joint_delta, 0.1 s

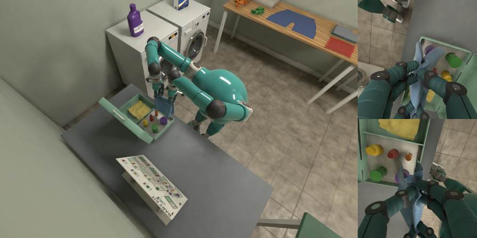R joints 143 87 -88 118 -55 95 37, 390 -219 1058, -5 6 -100, -90 -43 2, 0, tips 0 -10 145, 12 5 147, -12 5 147. L joints 154 29 -86 91 -53 81 116, 353 -132 1060, 2 -6 -100, 91 42 -1, 0, tips 0 7 146, 12 -6 147, -12 -5 147. Torso joints 390. Base. Camera 780 399 1967, -35 -37 -86, -77 63 5

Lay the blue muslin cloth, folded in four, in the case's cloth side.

R501501500501500500500500t500512494i500492496m500491495 L501500500501500500501500t500489495i500509496m500510495 B512467464
